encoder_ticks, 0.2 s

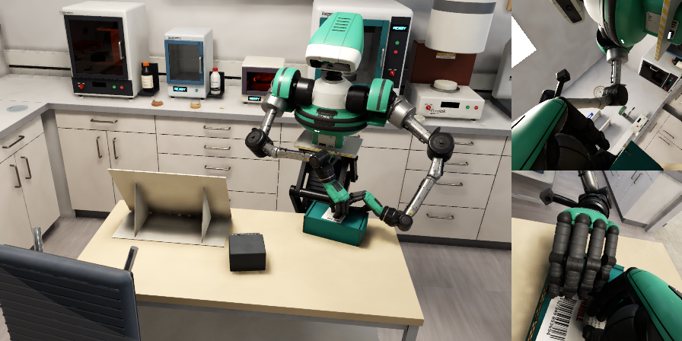R joints 54 8 -67 88 55 -72 -1, 400 144 929, -11 -8 -99, 34 93 -12, 10, tips 15 33 124, 21 57 124, 4 59 123, -12 61 121, -28 63 109. L joints 54 62 -95 79 5 86 29, 347 174 939, 5 -91 -41, 31 41 -86, 0, tips 15 -35 124, 22 -51 126, 4 -50 123, -12 -48 121, -28 -50 109. Torso joints 335. Base. Camera 1871 378 1818, -83 -32 -45, -37 93 3
2662,2135,1285,3046,2675,1232,2039,10,15,33,124,21,57,124,4,59,123,-12,61,121,-28,63,109,2666,2749,968,2950,2101,3026,2383,0,15,-35,124,22,-51,126,4,-50,123,-12,-48,121,-28,-50,109,335,0,0,2048

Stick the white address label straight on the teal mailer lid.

2655,2130,1274,3019,2675,1235,2029,25,15,33,124,22,75,129,4,72,129,-12,66,123,-28,63,109,2667,2748,967,2945,2108,3032,2402,3,16,-34,124,22,-54,126,4,-53,123,-12,-51,121,-28,-53,109,334,0,0,2048
